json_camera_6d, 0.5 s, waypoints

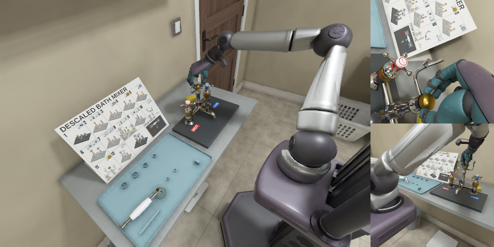R 62 -194 859, 2 60 80, -99 11 -6, 22, tips 16 27 125, 24 63 126, 6 65 125, -10 40 66, -22 39 60. Base. Camera 1504, -9 -70 -71
{"arm": {"position": [0.062, -0.194, 0.859], "rotation": [0.121, 0.791, -0.600, -0.992, 0.108, -0.057], "gripper": 0.022, "thumb": [0.016, 0.027, 0.125], "index": [0.024, 0.063, 0.126], "middle": [0.006, 0.065, 0.125], "ring": [-0.010, 0.040, 0.066], "little": [-0.022, 0.039, 0.060]}, "base": [0.000, 0.000, 0.000]}

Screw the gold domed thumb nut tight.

{"arm": {"position": [0.063, -0.193, 0.858], "rotation": [0.148, 0.783, -0.604, -0.989, 0.127, -0.078], "gripper": 0.004, "thumb": [0.016, 0.040, 0.121], "index": [0.023, 0.056, 0.123], "middle": [0.006, 0.060, 0.123], "ring": [-0.010, 0.041, 0.062], "little": [-0.020, 0.039, 0.056]}, "base": [0.000, 0.000, 0.000]}
